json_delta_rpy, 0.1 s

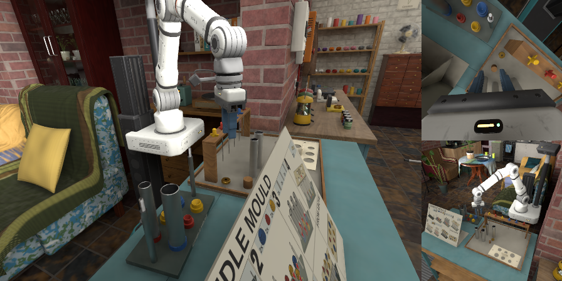R 491 -325 211, 0 0 -100, -63 78 0, 35. Base. Camera 667 -841 416, -38 84 -39, 92 40 -5

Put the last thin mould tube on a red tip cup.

{"arm": {"position": {"x": 9.8, "y": 22.0, "z": 1.0}}}
